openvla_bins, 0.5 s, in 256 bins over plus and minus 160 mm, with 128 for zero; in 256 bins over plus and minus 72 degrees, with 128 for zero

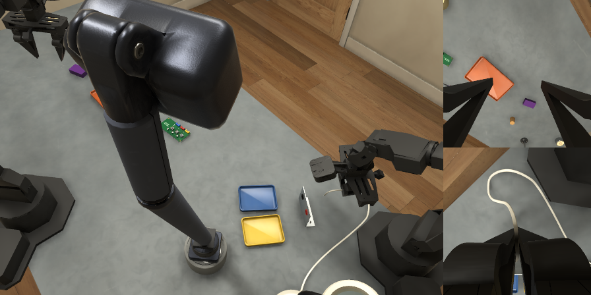R 303 114 852, -3 60 80, 10 80 -60, 0. L -458 -247 919, -3 63 78, -99 -13 6, 66. Camera 823, 0 -61 -79

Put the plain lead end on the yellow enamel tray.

115 142 112 121 124 127 0 128 128 128 128 128 128 255
